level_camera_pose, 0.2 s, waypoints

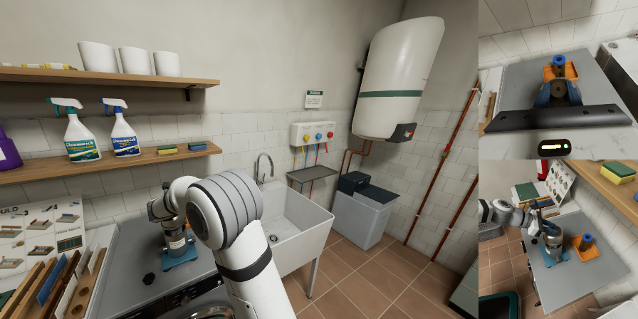R -309 456 611, -23 58 79, 96 0 28, 32. Camera 721, 0 33 94, 100 0 0
R423614403477558579596500528032

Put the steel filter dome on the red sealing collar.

R423615403477558579596500528000
